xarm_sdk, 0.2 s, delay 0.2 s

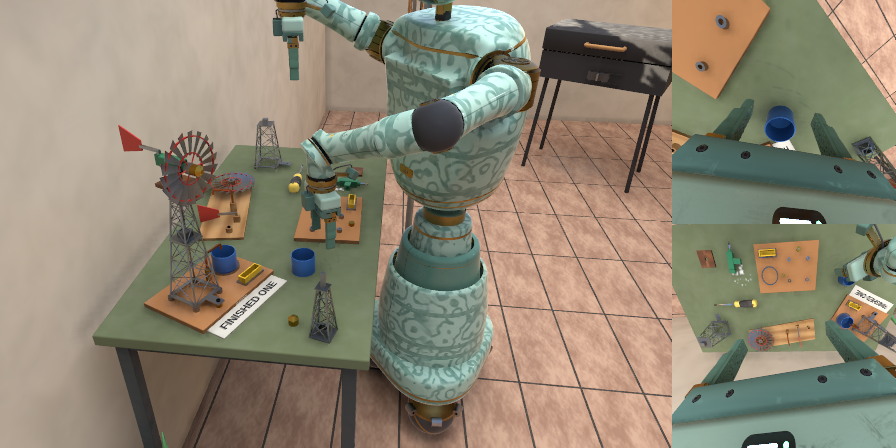R 420 -127 410, 0 0 -100, 39 92 0, 110. L 469 115 86, -1 1 -100, 11 99 1, 81. Base. Camera 939 1034 729, -41 -75 -51, -88 48 0
right.set_servo_cartesian([420.1, -126.6, 410.5, -179.8, 0.2, 156.8])
right.set_gripper_position(850)
left.set_servo_cartesian([468.6, 115.0, 86.1, 179.6, -0.5, 173.9])
left.set_gripper_position(626)
base.move(0.0, 0.0, 0.0)

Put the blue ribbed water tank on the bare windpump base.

right.set_servo_cartesian([420.5, -126.7, 410.2, -179.8, 0.2, 156.8])
left.set_servo_cartesian([504.7, 114.7, 85.9, 179.6, -0.6, 173.9])
base.move(0.2, -0.1, 0.0)
